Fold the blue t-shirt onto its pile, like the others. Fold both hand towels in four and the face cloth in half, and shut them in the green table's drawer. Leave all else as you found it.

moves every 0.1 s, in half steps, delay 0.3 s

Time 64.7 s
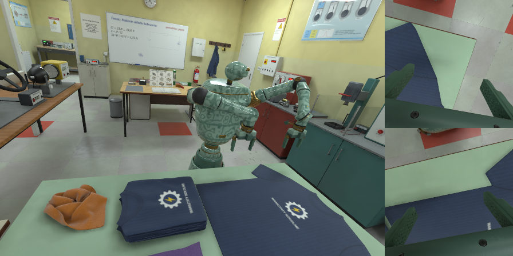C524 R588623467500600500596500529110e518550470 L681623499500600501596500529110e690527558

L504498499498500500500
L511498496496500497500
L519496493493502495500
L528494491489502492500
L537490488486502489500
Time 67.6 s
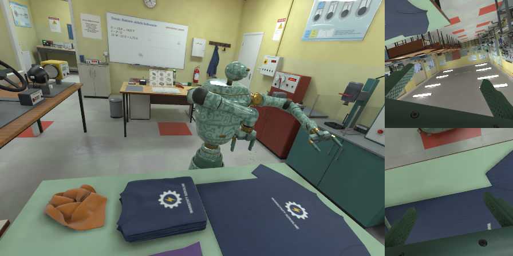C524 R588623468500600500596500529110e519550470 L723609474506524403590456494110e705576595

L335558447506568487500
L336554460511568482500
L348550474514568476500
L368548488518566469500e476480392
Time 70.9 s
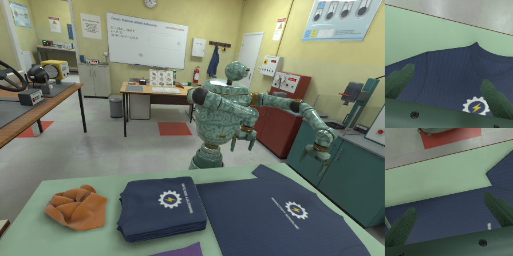C524 R588623467500600500596500529110e519550470 L690632456500600500527500404110e683559525

R494502487500530500500e498500500
R493502485500538500500e496494501
R491502480502546500500
R488502476502554500500
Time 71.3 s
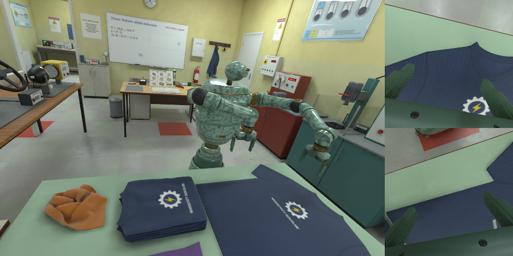C524 R587623466499600500598500518110e518550470 L690632456500600500527500404110e683559525

R484506473500562500500e490504498
R485506469500570500500e490498500
R483506467500578502500e490500500
R480504464502584502500e490506498
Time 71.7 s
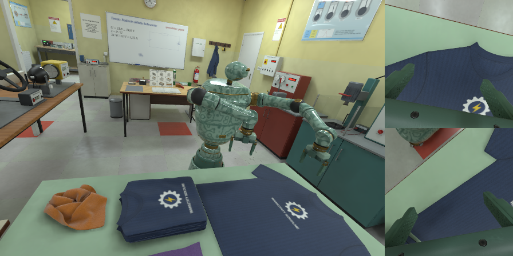C524 R585624461499600501598501482110e517550470 L690632456500600500527500404110e683559525

R476506463502588502500e490504498
R474508461500592502500e486502500
R473506459500598502500e486502500
R469506456500602502500e486502500
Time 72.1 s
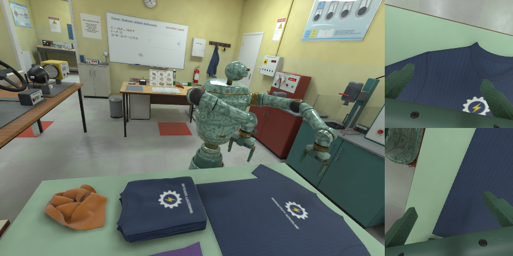C524 R581625454499600503572503431110e515551469 L690632456500600500527500404110e683558525

R467508456500604502500e484506499
R465508455500606502500e482508499
R463506455500608502500e486502500
R463506455499608504500e486502502
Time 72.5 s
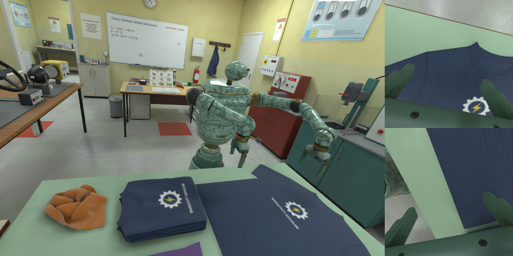C524 R575627445499600503508504400110e512551469 L690632456500600500527500404110e683559525

R461506457497608504500e486504500
R458506458497608504500e486504500
R456504458500606502500e486500502
R458504460500602502500
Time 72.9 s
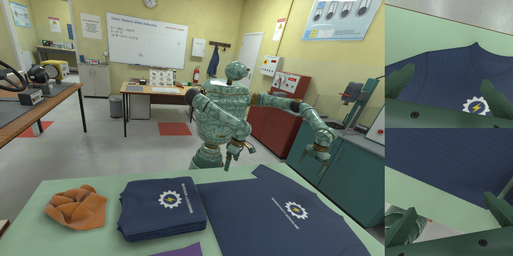C524 R568629435499600504434503425110e509553469 L690632456500600500527500404110e683559525

R457504464498600502500
R457504466498596502500
R459502467498590502500e488504500
R461502469500584502500e494500501
